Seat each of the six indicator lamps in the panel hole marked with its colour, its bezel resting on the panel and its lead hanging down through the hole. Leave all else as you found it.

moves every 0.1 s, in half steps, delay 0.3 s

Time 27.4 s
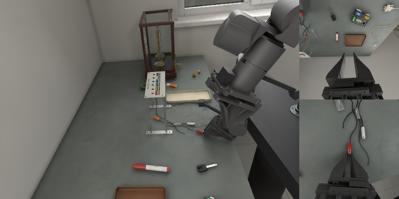C536 R539663412462590518547502588012 L537592344456590497508501400024

R488430499471534504500
R488424499471534504500
R486420498470534502500
R486416498470534502500
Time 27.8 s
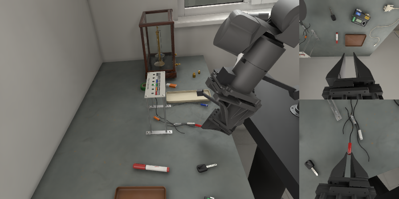C536 R537654412462592511561516578012 L537592344456590497508501400024

R488412499470534502500
R487406499470534502500
R486404502470534502500
R482404504470534502500
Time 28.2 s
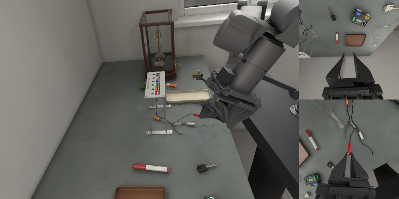C536 R535639411461592502576531558012 L537592344456590497508501400024

R483402506470532502500
R483400506470532502500
R484402507470532501500
R481406506470532501500
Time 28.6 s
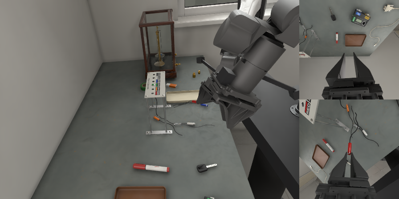C536 R532621412459591493585541533012 L537592344456590497508501400024

R478410505468532501500
R478414505468532501500
R475414507468532501500
R474418510468532501500
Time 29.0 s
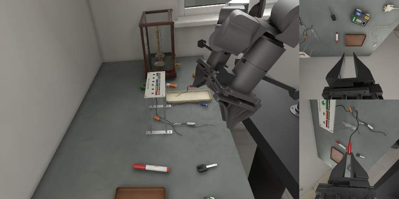C536 R528603412456588484589546505012 L537592344456590497508501400024

R472424510468530501500
R469430509467530500500
R467436508467530500500
R463440510467530500500
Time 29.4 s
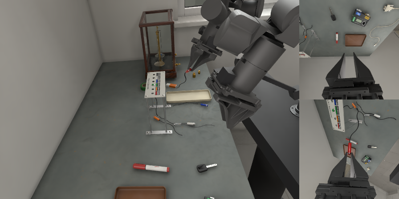C536 R523587413450583475586545477012 L537592344456590497508501400024

R462448513467528500500
R459456512465528500500
R454464510465528500500
R448470506463526501500
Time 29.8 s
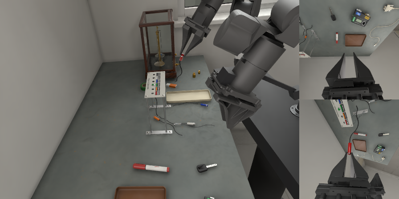C536 R517574415444577468579537452012 L537592344456590497508501400024

R443480504463526501500
R441488500466524502500
R443494499469522503500
R447498500472518502500
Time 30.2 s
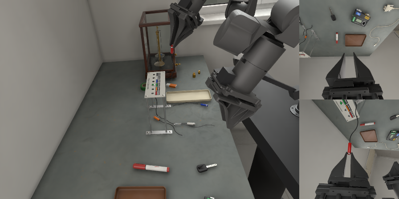C536 R509567417438568462569524431012 L537592344456590497508501400024

R453504499477514502500
R461506496481512502500
R470508496485508500500
R479504496489506500500
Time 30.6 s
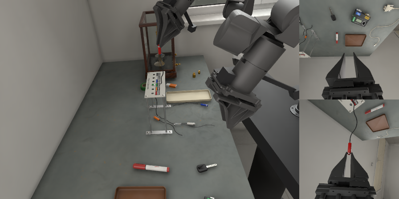C536 R498566417431560458557509419012 L537592344456590497508501400024

R488504497
hold
hold
hold
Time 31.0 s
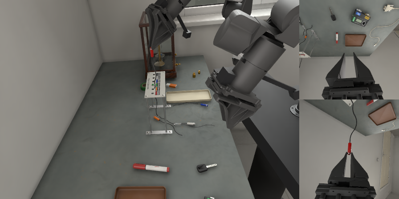C536 R492567417428555457552501415012 L537592344456590497508501400024

R494508501
R490516502
R490522502500500500500
R493522503
R495522502
